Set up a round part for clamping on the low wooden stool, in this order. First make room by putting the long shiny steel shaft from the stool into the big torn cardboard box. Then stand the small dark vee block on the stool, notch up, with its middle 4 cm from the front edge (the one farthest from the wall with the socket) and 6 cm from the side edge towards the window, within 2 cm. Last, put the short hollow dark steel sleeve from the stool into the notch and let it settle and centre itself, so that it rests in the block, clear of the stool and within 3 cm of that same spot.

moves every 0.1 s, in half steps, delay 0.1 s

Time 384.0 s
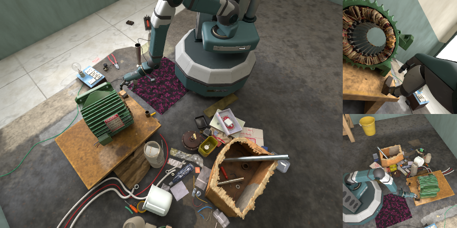C562 R428705406456586474417450477031t515514625i515579626m507543574e501591441

R536508487462510495500t500503500i500497500
R534506487462510495500i500496500
R535508485462508495500t501509499i501489498m500500498
R533508485464506495500t500501500i500500499m500501500
R535510485464506495500i500503500
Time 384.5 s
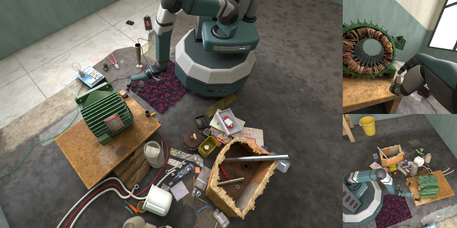C562 R439707401456573447413451504020t516521624i516569625m507543573e499597437

R533508485462504495500
R533510483462504495500
R531510481462502493500
R531510481464502493500
R531510481464500493500
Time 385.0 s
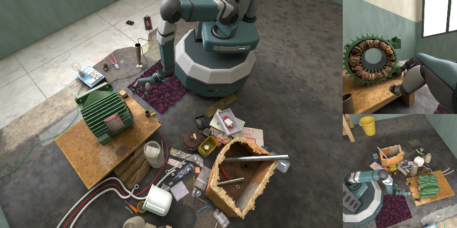C562 R447709396458553427411461523026t515518624i515575625m507544574e498606433

R529512481462500493500
R527512481462500493500
R529512479464498491500
R529510479464496491500
R527512481464496491500
